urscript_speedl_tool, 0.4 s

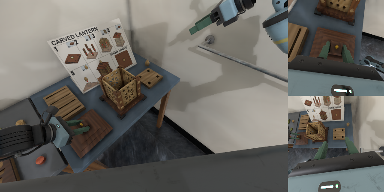R 191 188 466, -60 70 38, 55 1 84, 55. L -266 489 218, 44 72 53, 76 1 -65, 38. Base. Head -7 52. Camera 552, 0 79 62, 100 0 0

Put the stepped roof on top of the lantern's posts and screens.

speedl(in_tool([0.000, 0.000, 0.000, 0.00, 0.00, 0.00]), a=5) # right
rq_move(126) # right
speedl(in_tool([0.019, -0.001, -0.020, 0.00, 0.00, 0.00]), a=5) # left
rq_move(190) # left
set_base([0.000, 0.000, 0.000])
set_head([0.00, 0.00])
